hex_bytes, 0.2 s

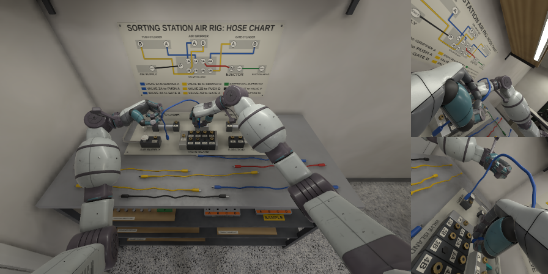R -31 545 639, -19 94 29, -98 -21 2, 2, tips 22 45 153, 33 67 154, 8 68 154. L -178 423 531, 92 20 -33, -37 21 -91, 0, tips 24 -47 134, 28 -65 136, 9 -56 78. Base. Head 0 45. Camera 663, 0 71 71, 100 0 0

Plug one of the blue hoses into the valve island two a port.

7D07F9834800800800FFF800800800800800800800800800800800800800800800FFF800800800800800800800800800800800800800800
